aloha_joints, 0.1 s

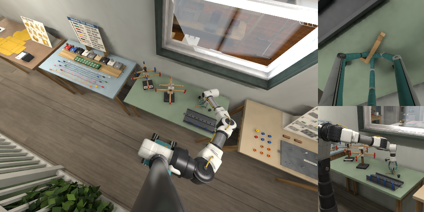R joints 70 27 -96 57 82 -67 3, 691 -263 9, 1 0 -100, 87 49 0, 7, tips 0 -13 198, 4 7 196, -3 7 197. Torso joints 423. Base. Camera 39 15 1180, 35 15 -92, 39 -92 0
[1.229, 0.475, -1.679, 0.993, 1.433, -1.172, 0.056, 0.04, 0.000, -0.013, 0.198, 0.004, 0.007, 0.196, -0.003, 0.007, 0.197, 0.423, 0.000, 0.000, 0.000]

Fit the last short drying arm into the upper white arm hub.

[1.242, 0.484, -1.689, 1.014, 1.440, -1.176, 0.067, 0.31, 0.000, 0.022, 0.181, -0.033, -0.019, 0.171, 0.034, -0.020, 0.171, 0.423, 0.000, 0.000, 0.000]
